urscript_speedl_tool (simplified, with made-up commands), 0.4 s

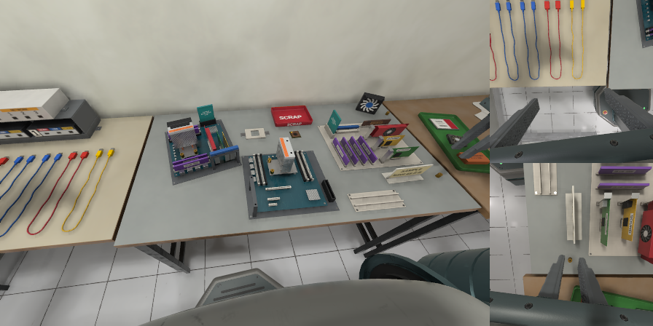R 663 417 377, -1 100 0, 4 0 100, 26. L -556 252 192, 0 100 0, 97 0 23, 128. Base. Head -12 52. Camera 559, 0 79 62, 100 0 0

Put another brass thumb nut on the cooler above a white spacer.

right: speedl(in_tool([-0.056, 0.002, 0.190, 0.01, -0.02, -0.05]), a=5)
right: rq_move(202)
left: speedl(in_tool([0.000, 0.001, 0.000, 0.00, 0.00, 0.00]), a=5)
left: rq_move(0)
set_base([0.000, 0.000, 0.000])
set_head([0.00, 0.00])
